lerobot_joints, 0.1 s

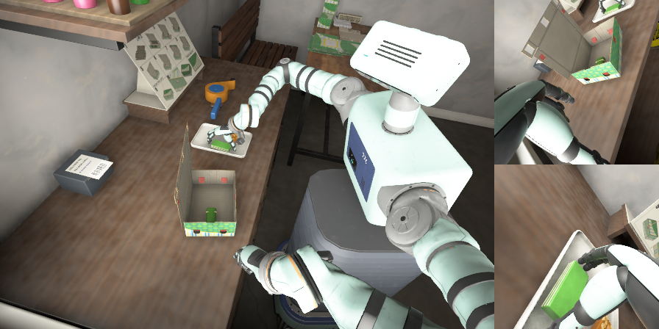R joints 61 73 -60 124 69 -103 120, 510 -285 16, -2 -10 -99, 94 -35 2, 81, tips 12 -14 102, 18 92 102, 3 93 104. L joints 44 113 -27 131 126 -48 5, 425 278 168, 0 0 -100, -70 71 0, 60, tips 13 10 103, 13 -89 104, 5 -36 62. Torso joints 157. Base. Camera 485 507 725, -7 -70 -71, -100 2 8
{"right_j1.pos": 61.3, "right_j2.pos": 73.3, "right_j3.pos": -59.7, "right_j4.pos": 123.7, "right_j5.pos": 68.7, "right_j6.pos": -102.5, "right_j7.pos": 119.5, "right_grip.pos": 100, "right_thumb_x.pos": 12.4, "right_thumb_y.pos": -13.9, "right_thumb_z.pos": 101.7, "right_index_x.pos": 18.2, "right_index_y.pos": 92.5, "right_index_z.pos": 102.2, "right_middle_x.pos": 3.1, "right_middle_y.pos": 92.8, "right_middle_z.pos": 103.7, "left_j1.pos": 43.5, "left_j2.pos": 113.1, "left_j3.pos": -27.2, "left_j4.pos": 130.7, "left_j5.pos": 125.6, "left_j6.pos": -47.9, "left_j7.pos": 5.4, "left_grip.pos": 75, "left_thumb_x.pos": 13.1, "left_thumb_y.pos": 10.2, "left_thumb_z.pos": 103.0, "left_index_x.pos": 13.1, "left_index_y.pos": -89.2, "left_index_z.pos": 103.6, "left_middle_x.pos": 5.1, "left_middle_y.pos": -36.2, "left_middle_z.pos": 62.1, "t1.pos": 156.9, "forward.pos": 0.0, "left.pos": 0.0, "turn_left.pos": 0.0}

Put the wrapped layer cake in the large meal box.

{"right_j1.pos": 61.3, "right_j2.pos": 73.3, "right_j3.pos": -59.7, "right_j4.pos": 123.7, "right_j5.pos": 68.7, "right_j6.pos": -102.5, "right_j7.pos": 119.5, "right_grip.pos": 100, "right_thumb_x.pos": 12.4, "right_thumb_y.pos": -6.9, "right_thumb_z.pos": 103.7, "right_index_x.pos": 18.2, "right_index_y.pos": 88.0, "right_index_z.pos": 104.7, "right_middle_x.pos": 3.1, "right_middle_y.pos": 86.3, "right_middle_z.pos": 105.2, "left_j1.pos": 43.5, "left_j2.pos": 113.0, "left_j3.pos": -27.2, "left_j4.pos": 130.6, "left_j5.pos": 125.6, "left_j6.pos": -48.1, "left_j7.pos": 5.5, "left_grip.pos": 75, "left_thumb_x.pos": 13.8, "left_thumb_y.pos": 10.9, "left_thumb_z.pos": 103.2, "left_index_x.pos": 13.1, "left_index_y.pos": -89.2, "left_index_z.pos": 103.6, "left_middle_x.pos": 5.1, "left_middle_y.pos": -36.2, "left_middle_z.pos": 62.2, "t1.pos": 156.9, "forward.pos": 0.0, "left.pos": -0.1, "turn_left.pos": 0.0}
